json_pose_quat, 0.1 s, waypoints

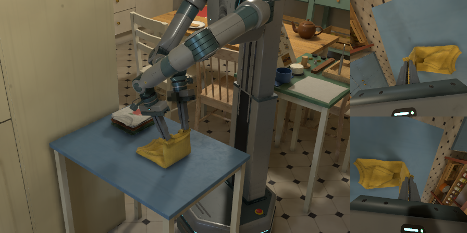R 412 232 955, 3 37 -93, -37 87 34, 4. L 522 274 956, -29 24 -93, 37 -87 -34, 5. Base. Camera 1210 1767 1977, -38 -78 -49, -90 43 1
{"right": {"position": [0.412, 0.232, 0.955], "rotation": [0.048, -0.181, 0.965, 0.184], "gripper": 0.004}, "left": {"position": [0.522, 0.274, 0.956], "rotation": [0.150, -0.959, -0.212, 0.116], "gripper": 0.005}, "base": [0.000, 0.000, 0.000]}

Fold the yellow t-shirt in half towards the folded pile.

{"right": {"position": [0.408, 0.241, 0.955], "rotation": [0.045, -0.194, 0.962, 0.185], "gripper": 0.001}, "left": {"position": [0.519, 0.288, 0.955], "rotation": [0.149, -0.956, -0.225, 0.118], "gripper": 0.003}, "base": [-0.002, 0.001, -0.013]}
